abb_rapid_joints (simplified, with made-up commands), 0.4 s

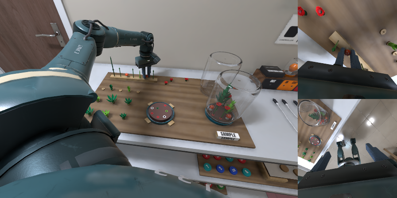R joints 154 13 -126 73 -28 100 -135, 408 -85 1274, 0 0 -100, 0 -100 0, 110. L joints 98 57 -122 53 -70 73 -114, 516 538 869, 0 0 -100, -96 27 0, 19. Torso joints 368. Base. Head 47 44. Camera 85 60 1299, 49 52 -70, 73 -69 0
T_ROB_R: MoveAbsJ [154.4,13.1,-125.8,73.2,-28.5,99.8,-135.4], v10, fine, tool0;
T_ROB_R: g_MoveTo 110.0;
T_ROB_L: MoveAbsJ [98.4,57.2,-122.1,53.5,-70.5,73.0,-113.7], v10, fine, tool0;
T_ROB_L: g_MoveTo 18.9;
Set_torso [367.8];
Set_base [0.0,0.0,0.0];
Set_head [46.8,44.1];

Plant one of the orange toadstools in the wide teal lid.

T_ROB_R: MoveAbsJ [154.4,13.1,-125.8,73.3,-28.5,99.8,-135.4], v10, fine, tool0;
T_ROB_L: MoveAbsJ [101.9,58.5,-122.0,56.3,-72.0,75.6,-111.5], v60, fine, tool0;
T_ROB_L: g_MoveTo 16.7;
Set_base [-0.1,0.0,0.0];
